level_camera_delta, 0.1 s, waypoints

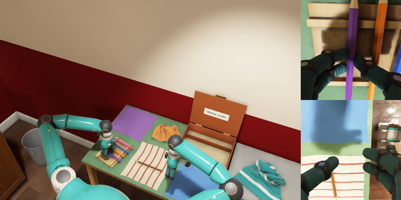R 118 1178 774, 0 100 0, -43 0 -90, 34, tips 0 -26 145, 12 25 147, -12 25 147. L -235 1307 989, 0 100 1, 62 -1 78, 6, tips 0 12 145, 12 -12 146, -12 -12 146. Base. Camera 1336, 0 66 75, 100 0 0

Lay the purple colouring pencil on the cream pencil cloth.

R500500500500502500501t500501499i500500500m500500500 L511468496501500499494t500491496i500506498m500506499
